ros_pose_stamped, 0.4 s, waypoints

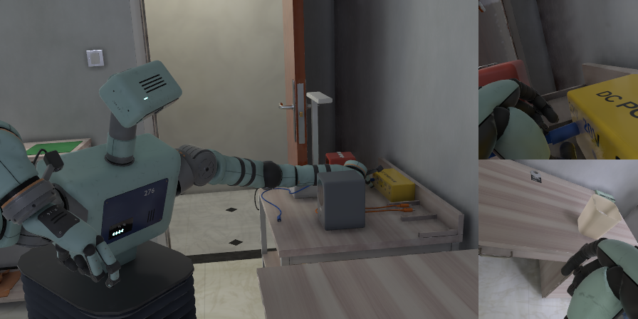R 507 -334 274, -14 24 -96, 98 14 -10, 37, tips 13 5 95, 12 73 96, 5 37 62. L 329 917 22, 20 67 -72, 70 -61 -37, 16, tips 14 -20 91, 14 -59 91, 5 -37 63. Base. Camera 1030 -632 574, -63 73 -26, 77 64 -6
right_pose: {position: {x: 0.5072, y: -0.3335, z: 0.2737}, orientation: {x: -0.653, y: -0.744, z: -0.046, w: 0.132}}
right_gripper: {position: 0.0374}
right_thumb: {thumb_x: 0.0125, thumb_y: 0.0049, thumb_z: 0.0951}
right_index: {index_x: 0.0122, index_y: 0.0733, index_z: 0.0959}
right_middle: {middle_x: 0.0047, middle_y: 0.0365, middle_z: 0.0623}
left_pose: {position: {x: 0.3291, y: 0.9166, z: 0.0217}, orientation: {x: -0.869, y: -0.324, z: -0.226, w: 0.299}}
left_gripper: {position: 0.0155}
left_thumb: {thumb_x: 0.0142, thumb_y: -0.0200, thumb_z: 0.0905}
left_index: {index_x: 0.0140, index_y: -0.0591, index_z: 0.0913}
left_middle: {middle_x: 0.0052, middle_y: -0.0371, middle_z: 0.0632}
base: {forward: 0.0000, left: 0.0000, turn_left: 0.000}

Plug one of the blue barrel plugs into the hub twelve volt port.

right_pose: {position: {x: 0.5073, y: -0.3337, z: 0.2735}, orientation: {x: -0.653, y: -0.744, z: -0.046, w: 0.132}}
right_gripper: {position: 0.0376}
right_thumb: {thumb_x: 0.0127, thumb_y: 0.0049, thumb_z: 0.0950}
right_index: {index_x: 0.0123, index_y: 0.0734, index_z: 0.0959}
right_middle: {middle_x: 0.0050, middle_y: 0.0366, middle_z: 0.0627}
left_pose: {position: {x: 0.3185, y: 0.9070, z: 0.0449}, orientation: {x: -0.868, y: -0.324, z: -0.226, w: 0.299}}
left_gripper: {position: 0.0151}
left_thumb: {thumb_x: 0.0144, thumb_y: -0.0198, thumb_z: 0.0904}
left_index: {index_x: 0.0137, index_y: -0.0588, index_z: 0.0911}
left_middle: {middle_x: 0.0052, middle_y: -0.0362, middle_z: 0.0620}
base: {forward: 0.0001, left: 0.0001, turn_left: -0.001}
